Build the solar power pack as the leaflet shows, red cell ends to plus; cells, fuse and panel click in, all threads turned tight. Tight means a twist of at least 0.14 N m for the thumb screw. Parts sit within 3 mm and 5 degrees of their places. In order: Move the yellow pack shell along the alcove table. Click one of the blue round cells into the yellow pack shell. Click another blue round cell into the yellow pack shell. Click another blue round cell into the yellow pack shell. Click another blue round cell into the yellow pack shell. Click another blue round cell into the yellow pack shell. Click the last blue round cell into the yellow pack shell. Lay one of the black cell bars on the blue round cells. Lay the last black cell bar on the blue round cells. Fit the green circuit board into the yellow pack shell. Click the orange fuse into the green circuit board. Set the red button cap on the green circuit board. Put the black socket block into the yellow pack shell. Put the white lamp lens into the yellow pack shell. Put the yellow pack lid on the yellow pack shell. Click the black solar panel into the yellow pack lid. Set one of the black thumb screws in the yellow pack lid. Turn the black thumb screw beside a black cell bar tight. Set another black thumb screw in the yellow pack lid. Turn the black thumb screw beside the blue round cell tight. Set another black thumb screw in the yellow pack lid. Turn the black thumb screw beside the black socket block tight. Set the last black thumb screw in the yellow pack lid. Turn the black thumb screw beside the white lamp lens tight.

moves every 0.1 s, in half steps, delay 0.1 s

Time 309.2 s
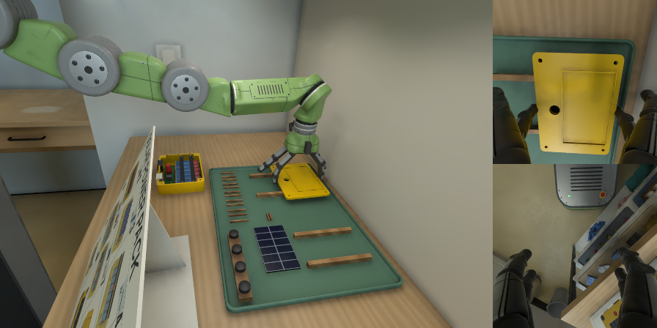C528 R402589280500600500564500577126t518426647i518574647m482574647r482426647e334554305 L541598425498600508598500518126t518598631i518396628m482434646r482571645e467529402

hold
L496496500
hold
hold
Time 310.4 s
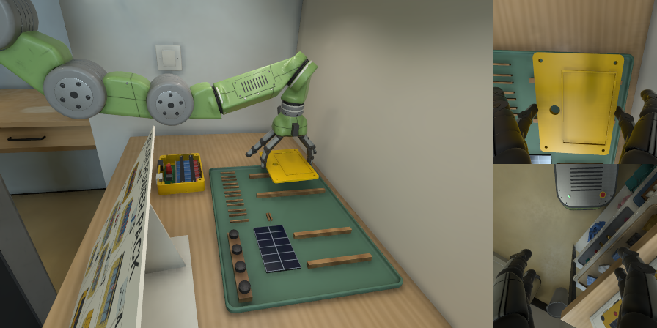C528 R402589280500600500564500577126t518426647i518574647m482574647r482426647e334554305 L529586427500600509598499518126t518598631i518396628m482434646r482571645e458537402

L387490520
L387494520500498504500
L387496520
L389500520500498504500
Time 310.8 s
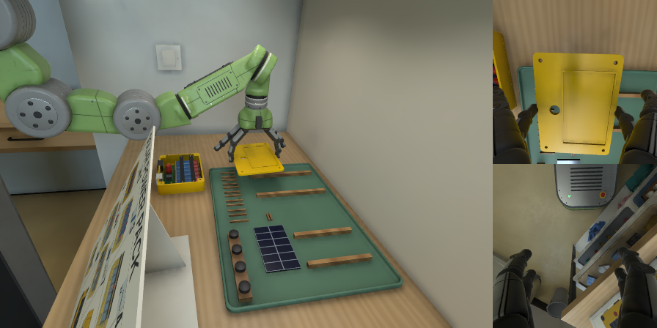C528 R402589280500600500564500577126t518426647i518574647m482574647r482426647e334554305 L505584431500600509598498519126t518598631i518396628m482434646r482571645e439547401

L389502520500496504500
L387506520
L387508520
L391510520498498504500
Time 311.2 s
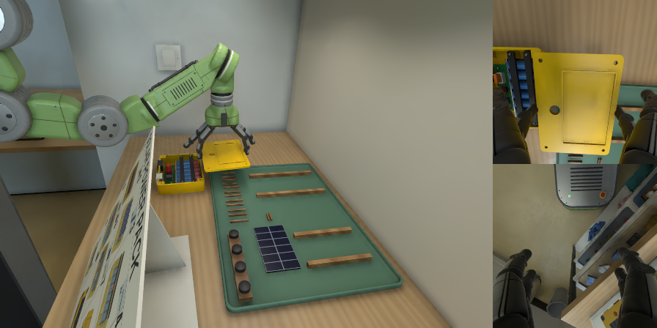C528 R402589280500600500564500577126t518426647i518574647m482574647r482426647e334554305 L482585435500600509598498521126t518598631i518396628m482434646r482571645e421550398

L408510516
L428510512
L453506509
L471504505
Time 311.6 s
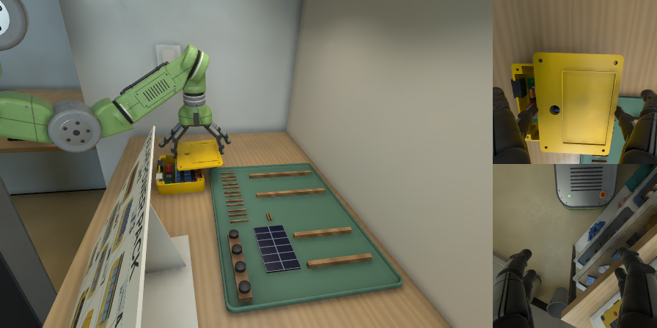C528 R402589280500600500564500577126t518426647i518574647m482574647r482426647e334554305 L465587438499600508598499522126t518598631i518396628m482434646r482571645e407552394

hold
L494500499
Le494486495
Le494488497
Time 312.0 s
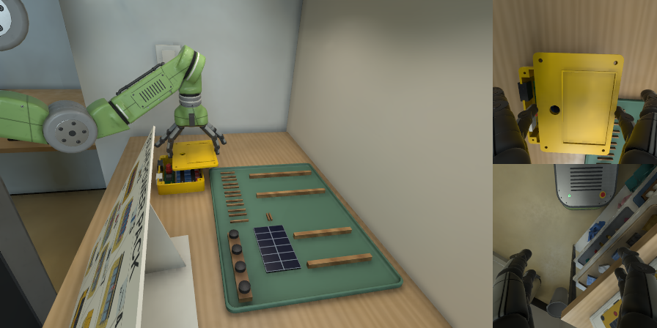C528 R402589280500600500564500577126t518426647i518574647m482574647r482426647e334554305 L463587439498600508598500522126t518598631i518396628m482434646r482571645e405552393

hold
hold
hold
hold
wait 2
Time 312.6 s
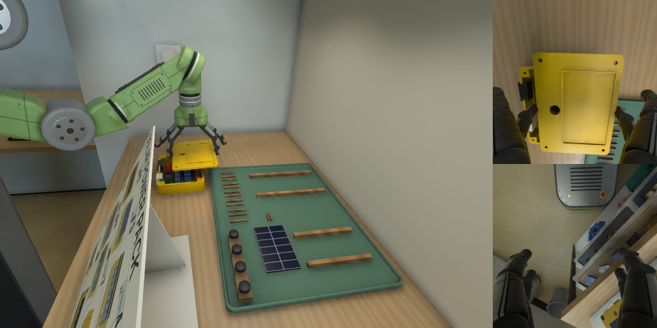C528 R402589280500600500564500577126t518426647i518574647m482574647r482426647e334554305 L463587439498600508598500522126t518598631i518396628m482434646r482571645e404551393

L498500500
hold
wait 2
L491498493
L479498486500498502500
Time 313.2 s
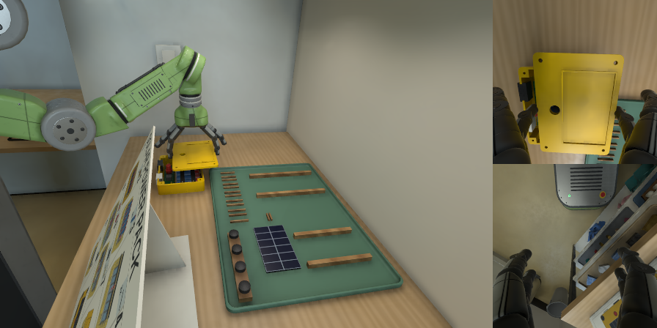C528 R402589280500600500564500577126t518426647i518574647m482574647r482426647e334554305 L463587439498600508598500522126t518598631i518396628m482434646r482571645e404551393

L470498479502498504500
L467498474501498506500
L467502472499500506500
L470504477499500506500
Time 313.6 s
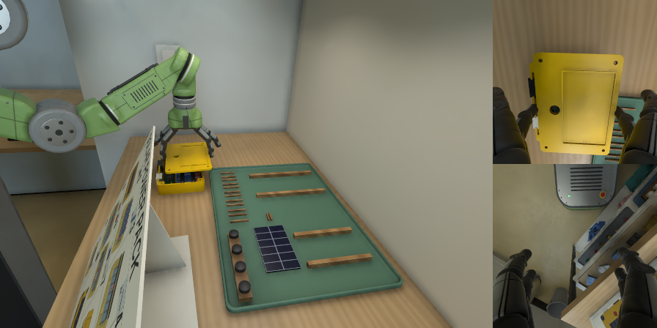C528 R402589280500600500564500577126t518426647i518574647m482574647r482426647e334554305 L458588435495599509597502523126t518598631i518396628m482434646r482571645e400551389

L479514486499500506500
L491522493499500506500e498516498
L496520498
L498514500
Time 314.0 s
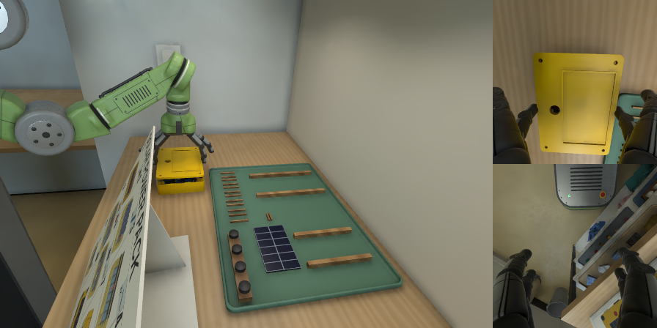C528 R402589280500600500564500577126t518426647i518574647m482574647r482426647e334554305 L453591431491599509597506523126t518598631i518396628m482434646r482571645e397552387

R498498500 L498508502
L498506500
L500502500
hold
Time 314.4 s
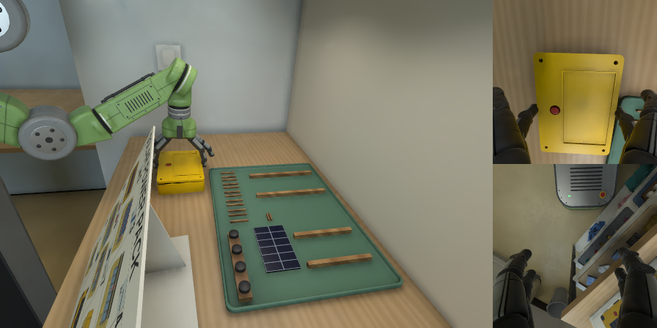C528 R402589280500600500564500577126t518426647i518574647m482574647r482426647e334554305 L454593431491599509597507523126t518598631i518396628m482434646r482571645e397554387

L500500500500500496500
L498500500503500494500
L498498498
L500500496500498498500
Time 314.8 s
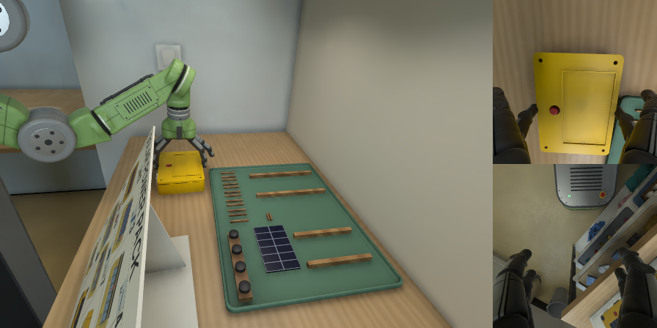C528 R402589280500600500564500577126t518426647i518574647m482574647r482426647e334554305 L454594431492599509597505523126t518598631i518396628m482434646r482571645e396555387

L498502498498498498500
L498504500496500498500
hold
hold
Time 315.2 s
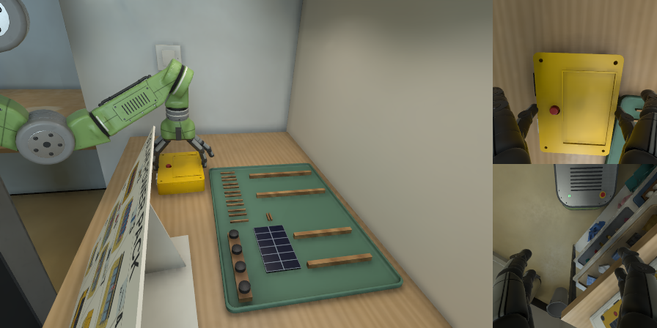C528 R402589280500600500564500577126t518426647i518574647m482574647r482426647e334554305 L454594431494599509597504523126t518598631i518396628m482434646r482571645e396556387

Lm500498502r500504501
Lm500501503r500501502
Lm500504504r500500502
Lm500501502r500501500
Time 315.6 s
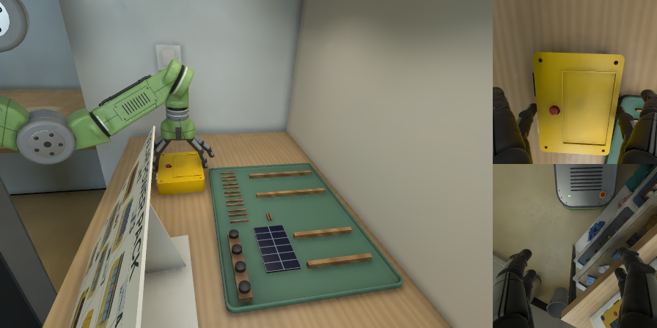C528 R402589280500600500564500577126t518426647i518574647m482574647r482426647e334554305 L454594431494599508597504523126t518598631i518396628m482432648r482573646e396556387

Lm500497500
Lm500492498r500502498
Lm500491497r500501499
Lm500497498
L498500500r500500501
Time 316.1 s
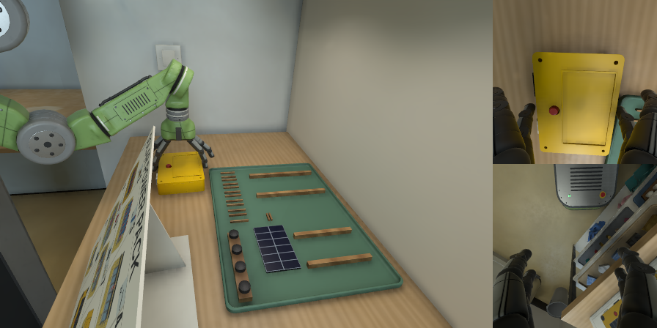C528 R402589280500600500564500577126t518426647i518574647m482574647r482426647e334554305 L454594431494599508597504523126t518598631i518396628m482425647r482574645e396556387

Lm500502500
hold
Lr500499501
L498496500
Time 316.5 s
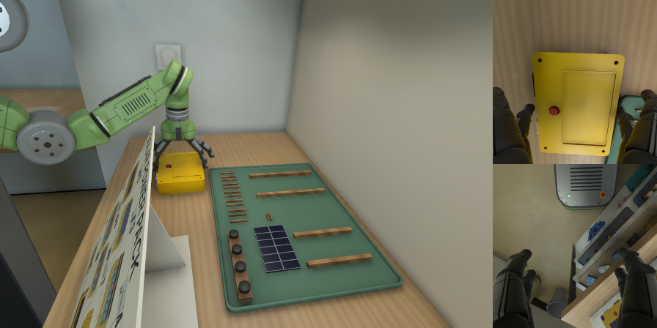C528 R402589280500600500564500577126t518426647i518574647m482574647r482426647e334554305 L454595431494599508597504523126t518598631i518396628m482426646r482575646e396556387

L498486500
L498476500
L498472500
L498474500
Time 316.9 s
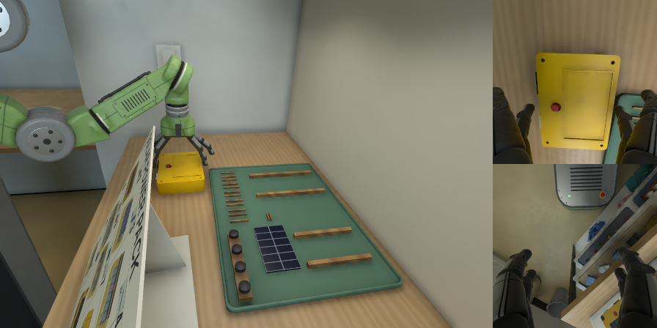C528 R402589280500600500564500577126t518426647i518574647m482574647r482426647e334554305 L454592431495599508597503523126t518598631i518396628m482426646r482574646e396555387

L498480500
L498488502
L498494500
hold
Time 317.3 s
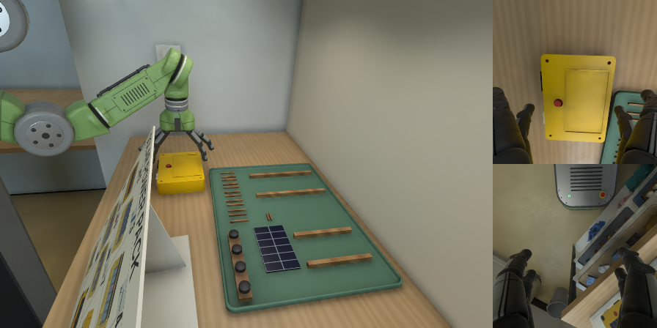C528 R402589280500600500564500577126t518426647i518574647m482574647r482426647e334554305 L454588431494599508597503523126t518598631i518396628m482426646r482574646e396552387

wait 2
Lt500494505i500507506m500504500r500495500
Lt500481513i500516512m500512503r500487503
Lt500482511m500513503r500487503
Lt500482510i500520512m500513502r500486502
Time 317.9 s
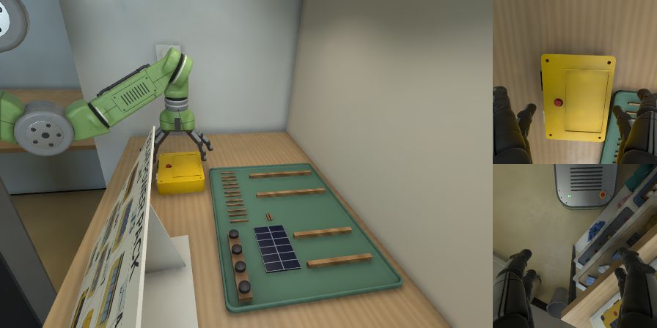C528 R402589280500600500564500577126t518426647i518574647m482574647r482426647e334554305 L454588431494599508597504523126t518591637i518403634m482430647r482569647e396551387

Lt500487506i500520510m500510501r500489501
Lt500489504i500518508m500509500r500491500
Lt500492502i500514505m500509499r500491499
Lt500492502i500511503m500508499r500492499
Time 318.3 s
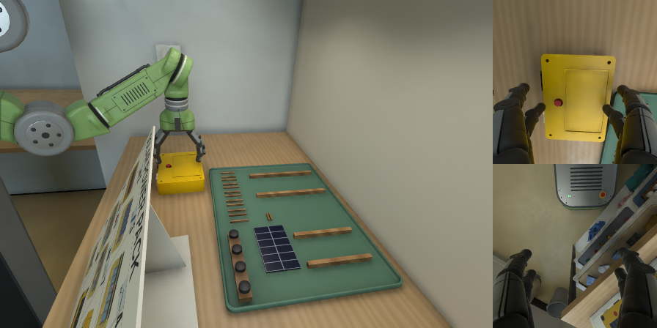C528 R402589280500600500564500577126t518426647i518574647m482574647r482426647e334554305 L454588431494599508597504523126t518571648i518426647m482444649r482554649e396551387

Lt500490502i500509502m500508499r500492499
Lt500490501i500508501m500508498r500493498
Lt500491500i500507500m500507498
Lt500490499i500507500r500497499
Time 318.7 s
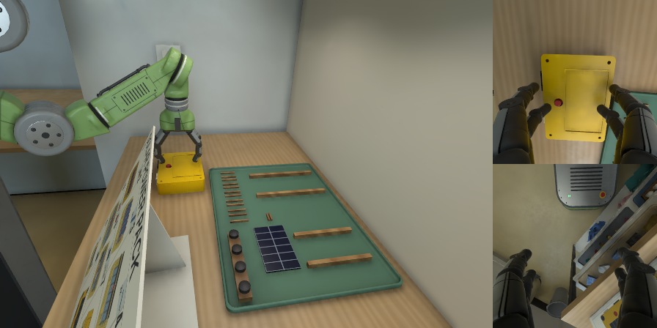C528 R402589280500600500564500577126t518426647i518574647m482574647r482426647e334554305 L454588431494599508597504523105t518559650i518438650m482455648r482544648e396551387

Lt500489498i500507499
R498494500e500494500 L500492500t500488497i500507499e500490500
R498484500e500484500 L500482500i500507499e500480500
R498472500e500472500 L498472500i500508499e500470500
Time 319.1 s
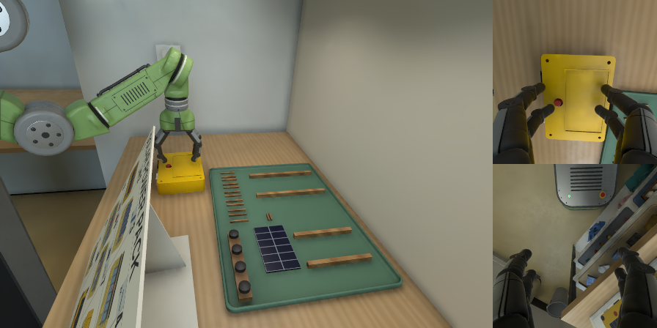C528 R402589280500600500564500577126t518426647i518574647m482574647r482426647e334553305 L454588431494599508597504523085t518547648i518446649m482459646r482541647e396551387

R498462500e500462500 L498462502i500508498e498462500
R498452500e500454500 L498452502t500499500i500507498e500454500
R498444500e500446500 L498442500e500448500
R498442500e500444500 L498442500i500502499e500446500
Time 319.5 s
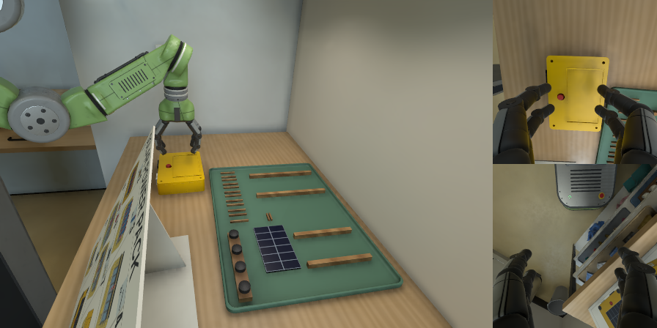C528 R402580280500600500564500577126t518426647i518574647m482574647r482426647e334546305 L454580431494599508597504523068t518541646i518457647m482459646r482541647e396543387

R498446500e500448500 L498446500e500448500
R498452500e500454500 L498452500e500454500
R498456502e500456500 L498454500e500456500
R498456502e500456500 L498456500e500456500
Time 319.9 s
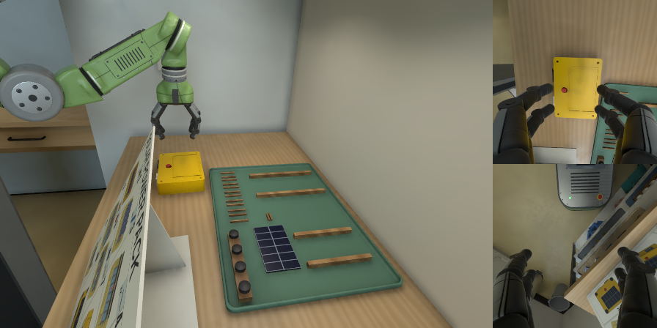C528 R402569280500600500564500577126t518426647i518574647m482574647r482426647e334534305 L454568431494599508597504523066t518541647i518459646m482459646r482541647e396532387

R498456500e500456500 L498456500e500456500
R498456500e500456500 L498454500e500456500
R498456500e500458500 L498456500e500456500
R498454500e500456500 L498454500e500454500
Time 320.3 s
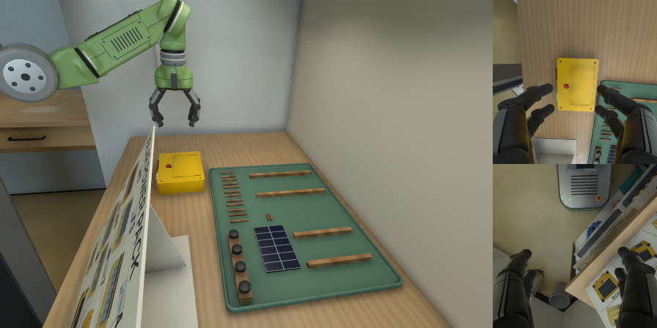C528 R402561280500600500564500577126t518426647i518574647m482574647r482426647e334525305 L454560431494599508597504523066t518541647i518459646m482459646r482541647e396522387

R498452500e500454500 L498452500e500454500
R498456500e500456500 L498454500e500456500
R498456500e500456500 L498456500e500456500
R498456500e500456500 L498456500e500456500
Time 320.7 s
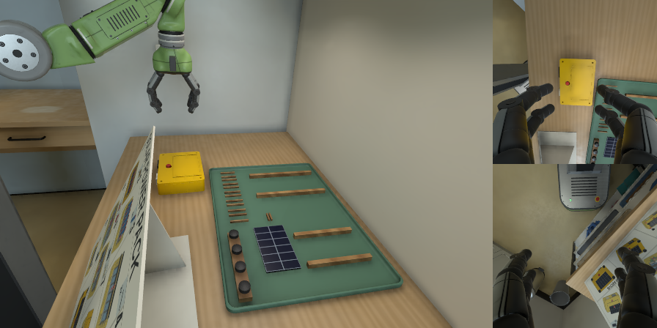C528 R402550280500600500564500577126t518426647i518574647m482574647r482426647e334515305 L454549431494599508597504523066t518541647i518459646m482459646r482541647e396513387

R498458500e500458500 L498458500e500458500
R498466500e500466500 L498466500e500464500
R498476500e500476500 L498476500e498474498
R498486500e500486500 L498486500e498486498
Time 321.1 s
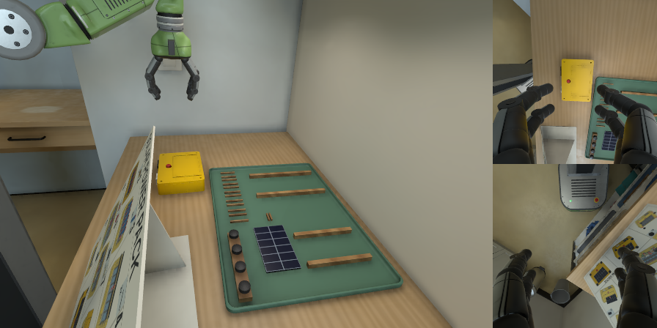C528 R402542280500600500564500577126t518426647i518574647m482574647r482426647e334507305 L454541431494600508597504523066t518541647i518459646m482459646r482541647e396504387

hold
hold
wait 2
R498500500
L502504500
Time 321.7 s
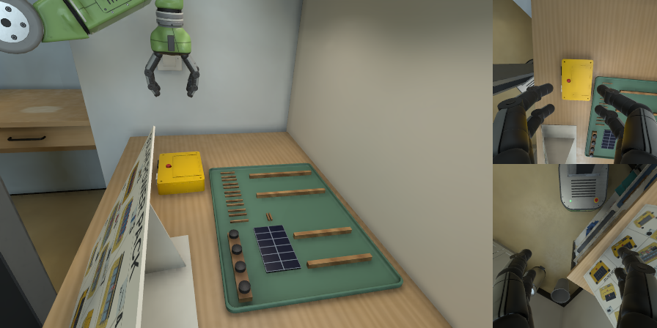C528 R402540280500600500564500577126t518426647i518574647m482574647r482426647e334505305 L454539431494599508597504523066t518541647i518459646m482459646r482541647e396502387

L510512497500502502500
L521524492
L534536488502504502500e519512506
L546546483502506504500e525512509
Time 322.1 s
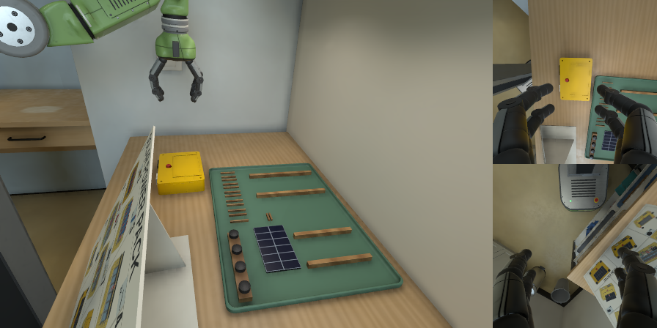C528 R402540280500600500564500577126t518426647i518574647m482574647r482426647e334505305 L457543430493599508597505522066t518541647i518459646m482459646r482541647e398504388

L559556476502506504500e535514510
L570564469502506502500
L581568459502506500500e550520505
L592570446502506498500
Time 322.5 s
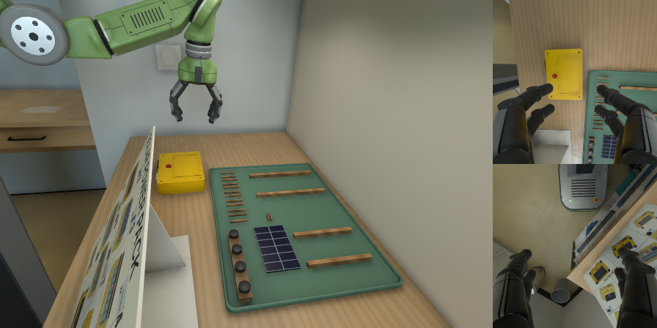C528 R402540280500600500564500577126t518426647i518574647m482574647r482426647e334506305 L471556425489599510598509518066t518541647i518459646m482459646r482541647e405507390

L598572432500506496500e563512497
L601570419501506494500
L601568406499504492500e568504483
L596562392497504490500
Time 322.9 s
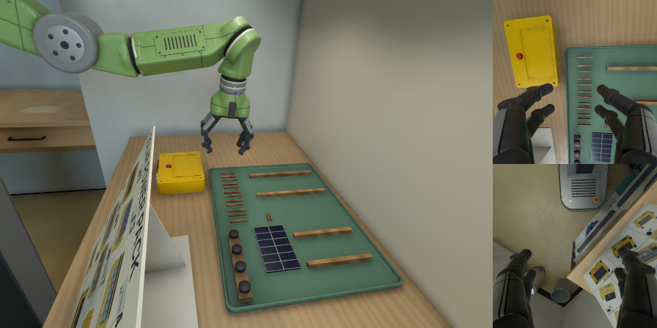C528 R402540280500600500564500577126t518426647i518574647m482574647r482426647e334505305 L492571410490599511599509514066t518541647i518459646m482459646r482541647e420510390

L585554383495502489500e564492469
L576546378493500489500e558486464
L564538376491498489500
L550530379491496489500e547484459
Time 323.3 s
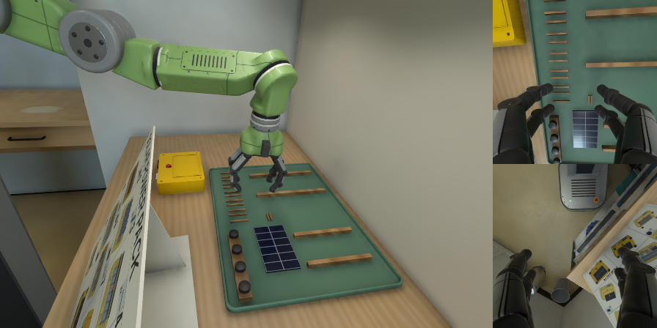C528 R402540280500600500564500577126t518426647i518574647m482574647r482426647e334505305 L510583385494599508599505513066t518541647i518459646m482459646r482541647e436508383

L538522388491494491500e539478460
L527516400491494493500
L517512417490496495500e524486468
L511506437492498495500e517484476
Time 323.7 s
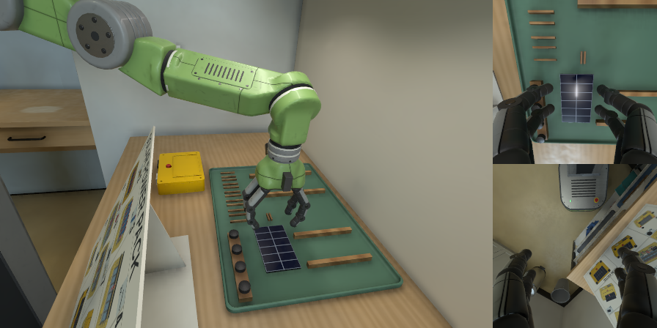C528 R402540280500600500564500577126t518426647i518574647m482574647r482426647e334506305 L518588362498600503599502516066t518541647i518459646m482459646r482541647e445504375

L504502460494498495500
L500500482
L497498494
hold
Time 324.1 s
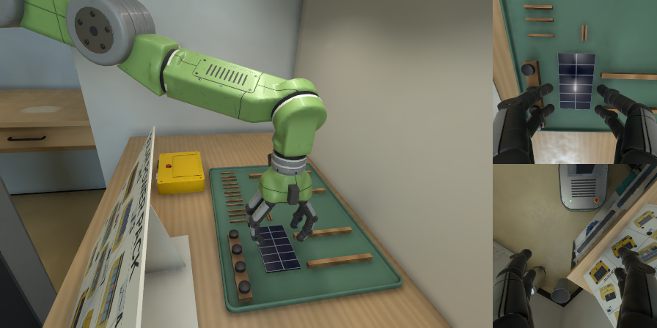C528 R402540280500600500564500577126t518426647i518574647m482574647r482426647e334505305 L519589355500600500598500517066t518541647i518459646m482459646r482541647e447502371

hold
hold
L500512500
L500526500
L500536500
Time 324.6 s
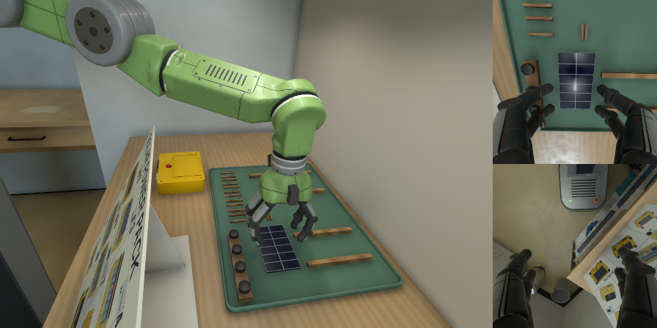C528 R402540280500600500564500577126t518426647i518574647m482574647r482426647e334505305 L519590355500600500599500517066t518541647i518459646m482459646r482541647e448503371

L498538500
L498532500
L498520500
L498508500
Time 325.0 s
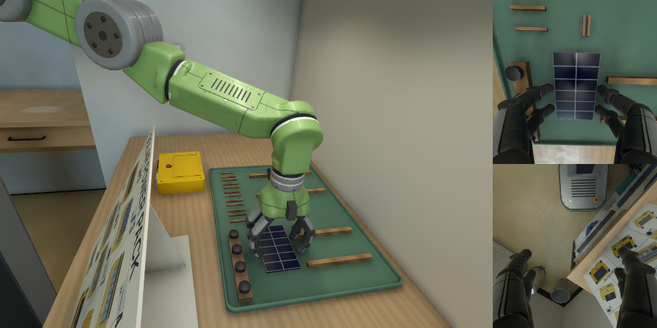C528 R402540280500600500564500577126t518426647i518574647m482574647r482426647e334505305 L520598355500600500598500517066t518541647i518459646m482459646r482541647e451504370

hold
L496498500
hold
Li500503500m500503500r500497500
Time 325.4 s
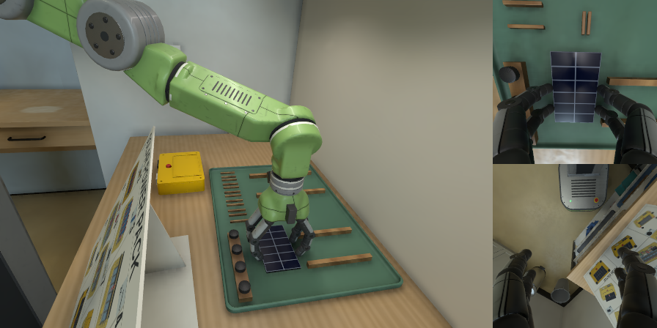C528 R402540280500600500564500577126t518426647i518574647m482574647r482426647e334505305 L520600355500600500599500517066t518541647i518459646m482459646r482541647e451504370

Li500509500m500508500r500492500
Lt500498500i500502500m500502500r500498500
Lt500494500i500506500m500506500r500493499
L498496500t500493499i500507499m500507499r500491498
L498484500m500508499r500491499e494502499
L496470500t500493499i500510499m500510499r500491499e488504501
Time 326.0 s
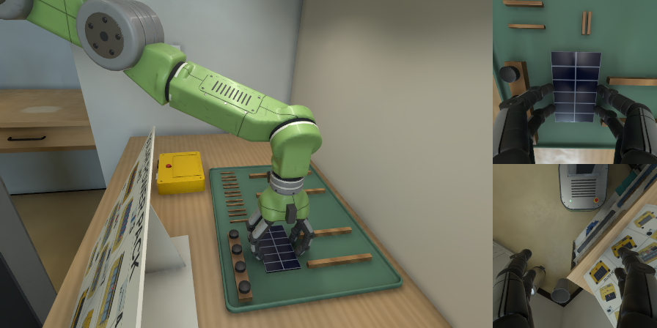C528 R402540280500600500564500577126t518426647i518574647m482574647r482426647e334505305 L520599355500600500598500517060t518538646i518462646m482462646r482538646e451504370

L498460500t500494500i500510499m500510499r500491499e488502501
L496458502t500495500r500490499
L495466506
hold
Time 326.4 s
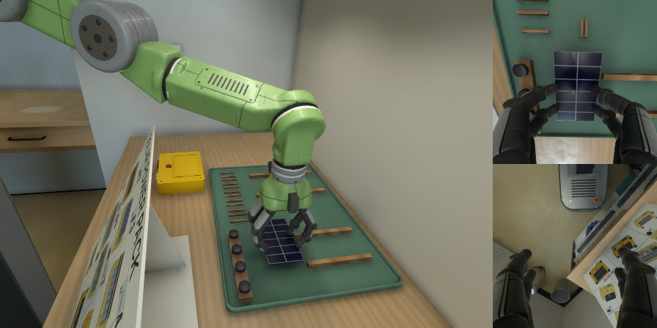C528 R402540280500600500564500577126t518426647i518574647m482574647r482426647e334505305 L520592355500600500598500517046t518530646i518467646m482467646r482538647e448505371

L498494502
hold
hold
hold
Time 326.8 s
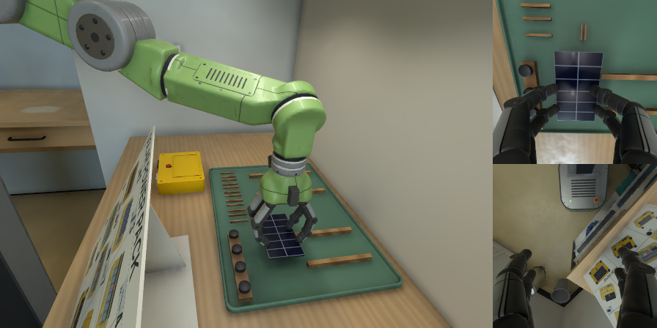C528 R402540280500600500564500577126t518426647i518574647m482574647r482426647e334505305 L520590356500600500598500517045t518529646i518468646m482468646r482538647e447504371

hold
L493484513
L488474533
L481478562
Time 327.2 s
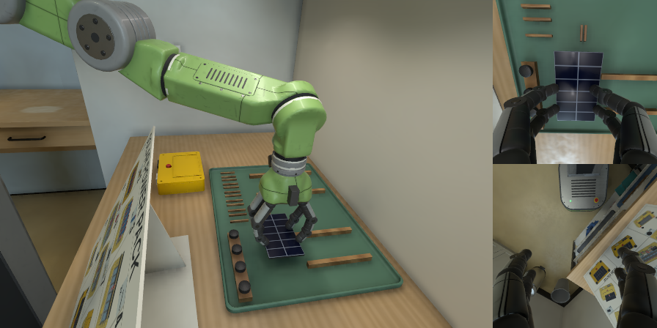C528 R402540280500600500564500577126t518426647i518574647m482574647r482426647e334505305 L519590356500600500599500517045t518529646i518468646m482468646r482538647e447504372

L473486586500498500500
L463490597
L459490596
L455492596
